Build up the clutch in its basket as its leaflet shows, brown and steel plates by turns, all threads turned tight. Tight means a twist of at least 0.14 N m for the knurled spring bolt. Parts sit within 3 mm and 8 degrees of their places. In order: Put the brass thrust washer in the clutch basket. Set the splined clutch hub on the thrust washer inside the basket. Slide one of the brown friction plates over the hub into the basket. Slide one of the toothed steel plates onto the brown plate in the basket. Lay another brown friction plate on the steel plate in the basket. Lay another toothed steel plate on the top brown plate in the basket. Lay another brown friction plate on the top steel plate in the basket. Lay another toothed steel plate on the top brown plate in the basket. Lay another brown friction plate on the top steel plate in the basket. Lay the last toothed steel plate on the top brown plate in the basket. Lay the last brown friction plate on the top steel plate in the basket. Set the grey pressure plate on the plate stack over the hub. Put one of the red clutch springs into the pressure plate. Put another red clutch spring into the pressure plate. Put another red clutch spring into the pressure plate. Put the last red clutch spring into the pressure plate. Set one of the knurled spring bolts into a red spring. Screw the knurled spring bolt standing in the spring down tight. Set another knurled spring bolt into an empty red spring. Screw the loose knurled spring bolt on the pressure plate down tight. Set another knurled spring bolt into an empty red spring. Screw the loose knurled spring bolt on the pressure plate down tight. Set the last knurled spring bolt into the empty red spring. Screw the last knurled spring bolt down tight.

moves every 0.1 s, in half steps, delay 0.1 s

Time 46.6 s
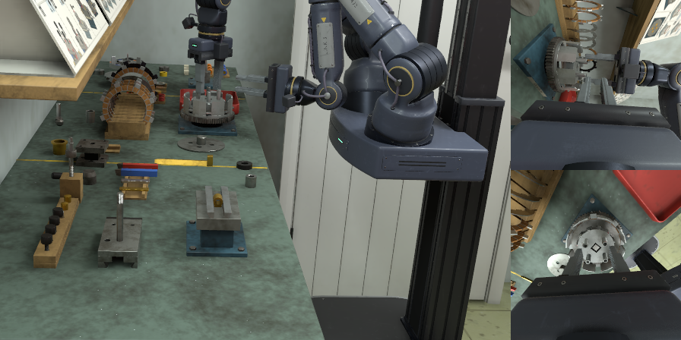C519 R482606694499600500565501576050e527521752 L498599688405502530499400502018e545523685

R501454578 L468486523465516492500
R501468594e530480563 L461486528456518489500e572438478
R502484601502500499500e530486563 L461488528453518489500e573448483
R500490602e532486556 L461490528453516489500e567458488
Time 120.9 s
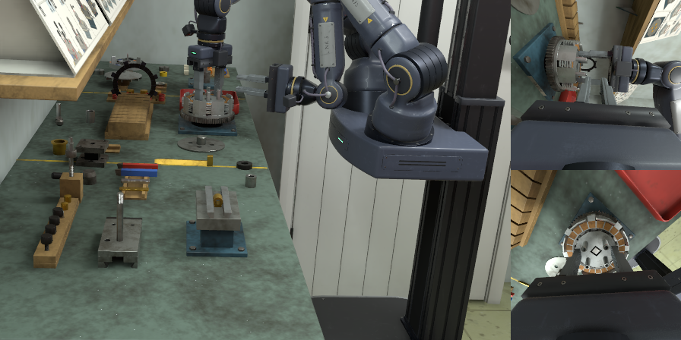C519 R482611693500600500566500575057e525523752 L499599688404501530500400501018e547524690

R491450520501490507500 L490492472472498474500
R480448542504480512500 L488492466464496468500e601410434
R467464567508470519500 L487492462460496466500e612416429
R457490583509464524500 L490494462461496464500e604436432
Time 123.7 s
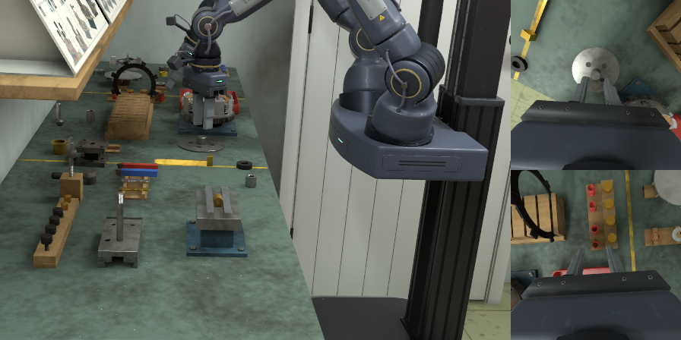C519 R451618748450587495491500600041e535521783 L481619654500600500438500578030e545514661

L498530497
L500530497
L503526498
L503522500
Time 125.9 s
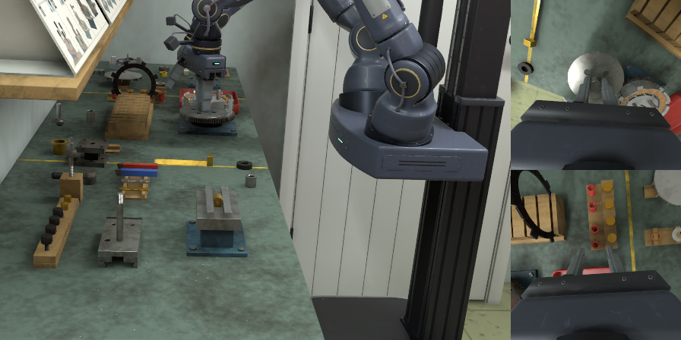C519 R451618747450587495491500600041e535521783 L481608660500600500457500590021e550511659

L503464549500550500500
L503478549500550500500
L504488550500552500500e498504514
L504496550500552500500
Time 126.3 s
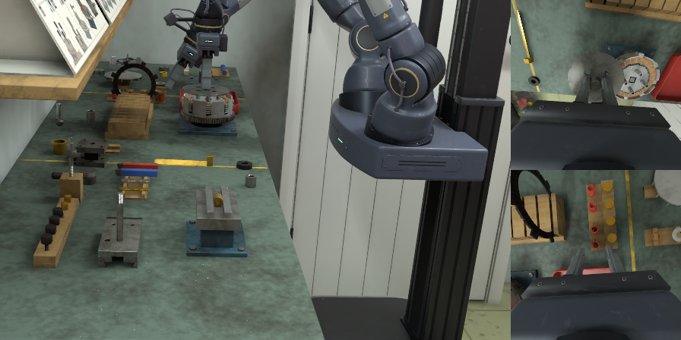C519 R451618747450587495491500600041e535521783 L481599670500600500494500600021e552509660

L504498550500550500500
L504500550501550502500
L504504550501552502500
L504508553502552499500
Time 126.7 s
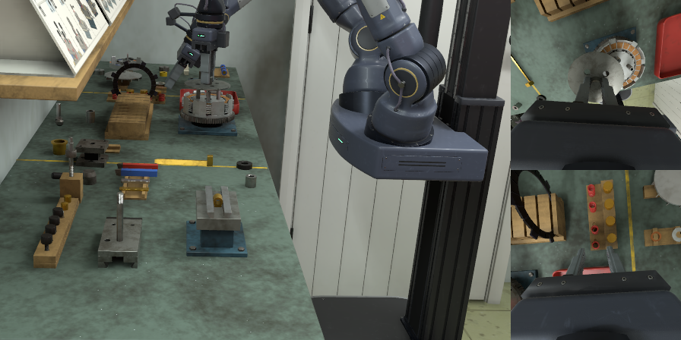C519 R451618748450587495491500600041e535522783 L481599681500600500532500595021e552510662

L505510547500546500500
L504510537500536500500
L504506525500524500500
hold
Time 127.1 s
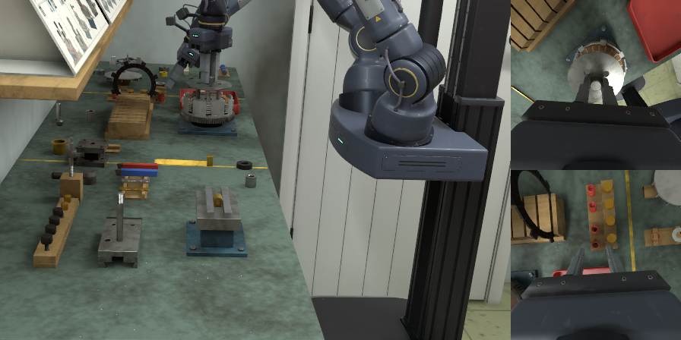C519 R451618748450587495491500600041e535522783 L482601692500600500562500578021e549512665

L501498502501502502500
hold
hold
L500508497
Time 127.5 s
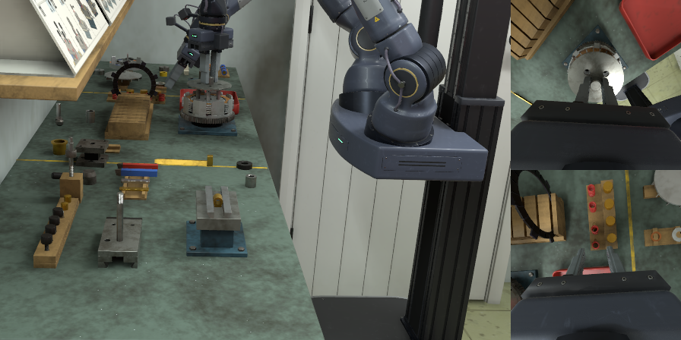C519 R451618748450587495491500600041e535522783 L482601693500600500566500575021e549512665

L500516497
L500520497499500498500
L502518499
L502518499
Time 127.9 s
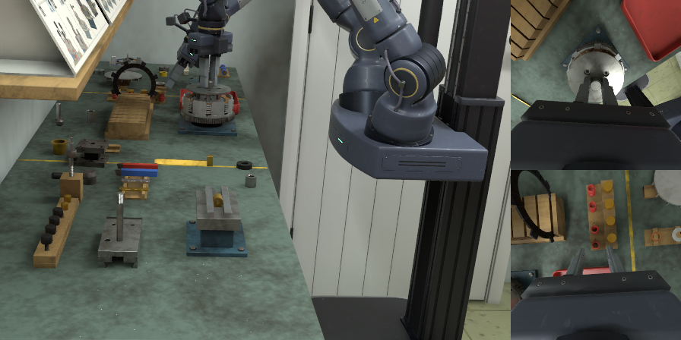C519 R451618748450587495491500600041e535522783 L481605693500600500566500575021e548513666

L504518499
L503518498
L502514499
L502508499
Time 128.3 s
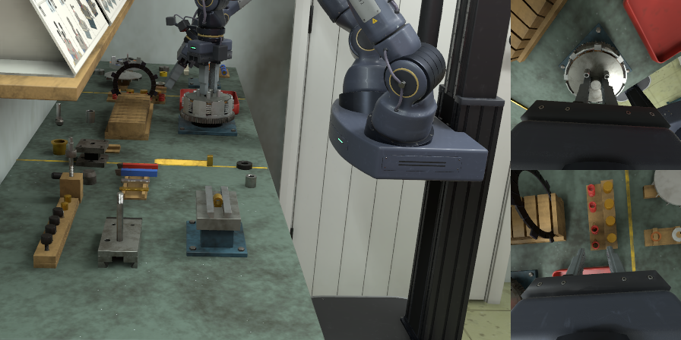C519 R451618748450587495491500600041e535522783 L481609693500600500566500575021e546515666

hold
hold
R495510497500500500484
R489520496
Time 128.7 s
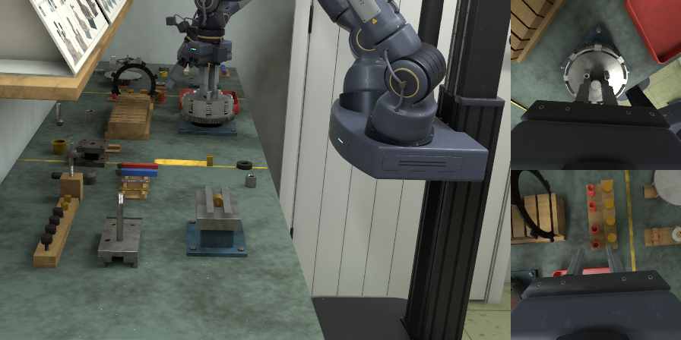C519 R451618747450587495491500600041e535522783 L481609693500600500566500575021e546515666

R486526496
R485526497
R486522496
R490518497
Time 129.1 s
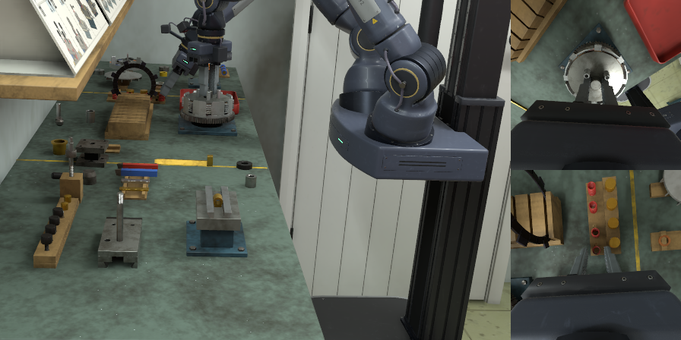C519 R447624747450587495491500600025e530525782 L481609693500600500566500575021e546515666

R494510499
hold
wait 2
R502498499500500500476 L502506499500500500510
L502506499500500500509
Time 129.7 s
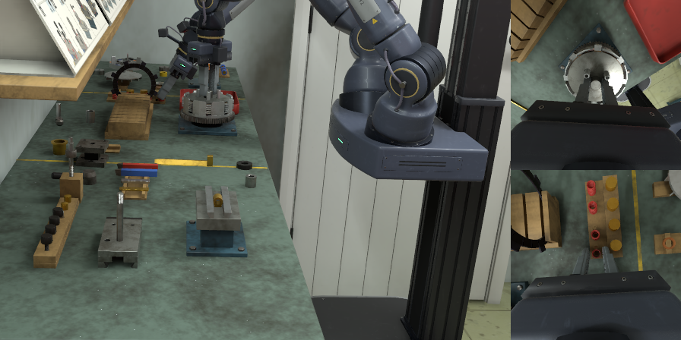C519 R446626747450587495491500600025e528527781 L481609693500600500566500575021e546515666

hold
hold
hold
hold
R504488499 L504486499
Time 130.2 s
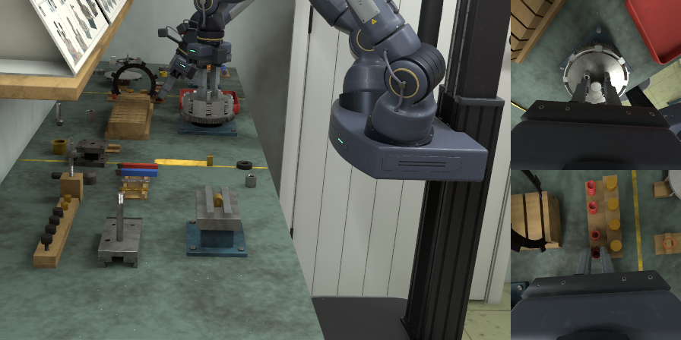C519 R446626747450587495491500600016e528527781 L481610693500600500566500575030e546515666

R503472498 L503468498
R509452485 L509456483502498503500
R519440467e522474495 L521454455506494511500
R532434444e522470485 L532458431508490514500
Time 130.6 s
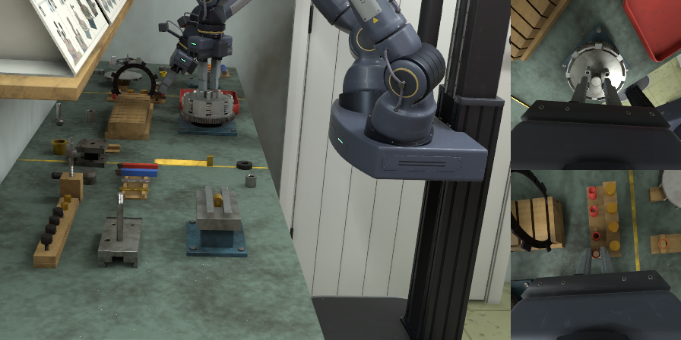C519 R446621746450587495491500600016e531525782 L482605692500600500565500576030e548513664

R539440430e518470475 L536466417510488515500
R541450423e515472468 L537472412511488517500
R542458418500502500500e511476463 L540472409512488516500
R543464417e508480463 L540472412511488514500
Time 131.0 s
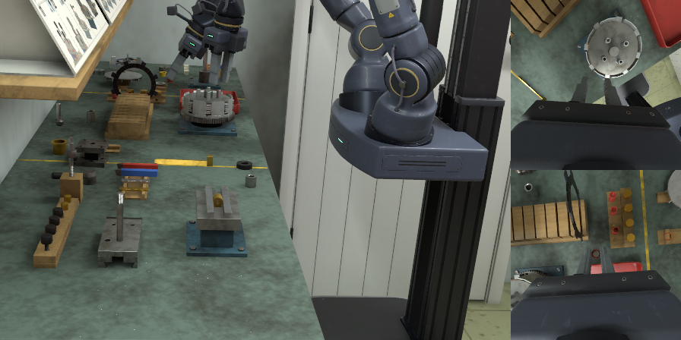C519 R454608732450587495491500600016e536517777 L489597675487599507559502581030e563503650

R546468417e506484462 L538472410510488515500
R547472414e502486460 L538470410510488515500
R545478415e498490458 L540472412508488514500
R545488415500502500500e494496454 L538472413508488514500
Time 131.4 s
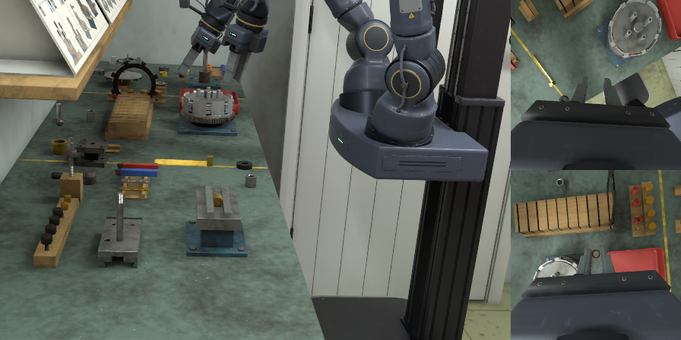C519 R463601714450587496492500600016e538513769 L497591656475596514551501586030e580498635

R546498417e490500449 L538472413508488514500
R539504430e489502455 L534476427507490512500
R530508451e490504465 L524482447506494508500
R516508472 L513488469504496505500
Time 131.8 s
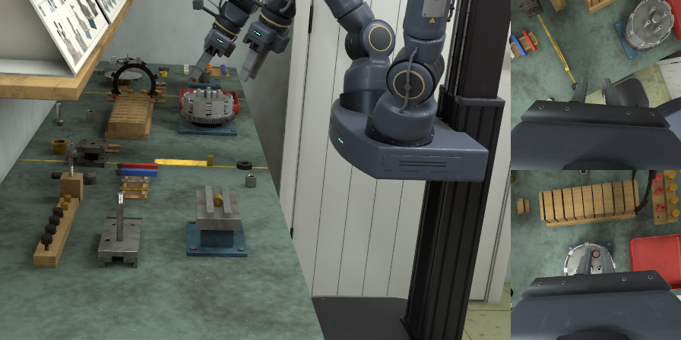C519 R473600696450587497493500600016e536513759 L505586638464592517543500590030e598499625

R507504489
hold
hold
hold
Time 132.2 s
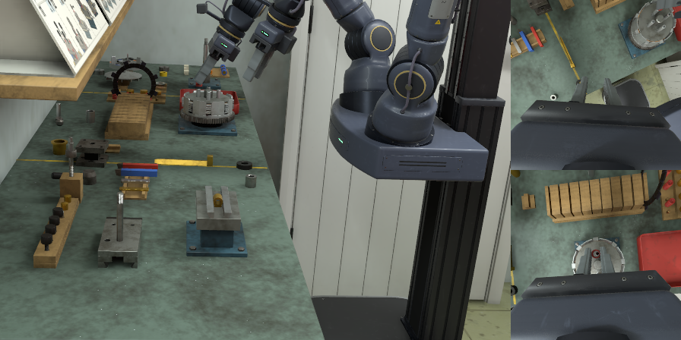C519 R475601692450587497493500600016e535513756 L507584634462591518542499591030e601500623

hold
hold
R501498504 L502498503
hold
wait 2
